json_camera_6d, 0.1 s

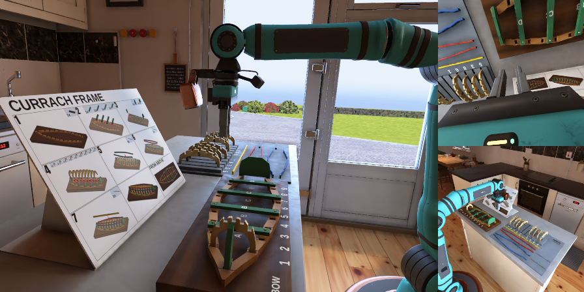R 15 -39 789, -3 97 22, -21 21 -95, 21. Camera 309, 3 -97 -23
{"arm": {"position": [0.015, -0.039, 0.789], "rotation": [0.977, 0.080, -0.196, -0.209, 0.213, -0.954], "gripper": 0.021}}

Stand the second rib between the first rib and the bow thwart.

{"arm": {"position": [0.011, -0.049, 0.856], "rotation": [0.977, 0.082, -0.196, -0.209, 0.221, -0.953], "gripper": 0.021}}
